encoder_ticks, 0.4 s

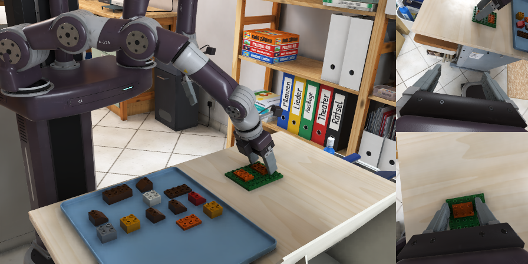R joints -30 72 8 47 34 37 109, 564 191 27, 12 46 -88, 97 -24 1, 60. L joints 68 7 41 136 101 39 -1, 261 312 108, 60 -18 -78, -21 -97 6, 94. Torso joints 634. Base. Camera 1020 -665 537, -57 71 -41, 77 64 4
1706,2870,2136,2582,2434,2474,3290,60,2819,2123,2516,3598,3192,2495,2037,94,634,0,0,2048

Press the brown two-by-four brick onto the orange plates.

1709,2836,2150,2611,2442,2468,3278,61,2819,2123,2517,3598,3192,2496,2036,94,634,0,0,2048
